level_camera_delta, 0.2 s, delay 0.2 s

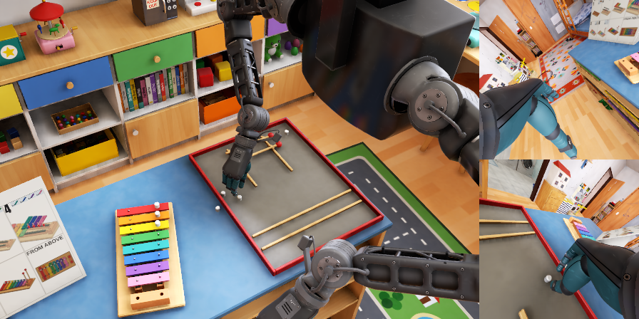R 4 1120 998, -3 100 -3, -48 -4 -87, 11, tips 15 28 125, 15 66 126, 7 43 74, -10 40 66. L 75 932 443, 0 100 0, 86 0 50, 96, tips 15 12 123, 21 -106 124, 4 -106 125, -13 -107 122. Camera 1171, 1 71 71, 100 -1 0

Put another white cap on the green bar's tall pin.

R502504499500500499501t500500500i500500500m500500500r500500500 L500500500
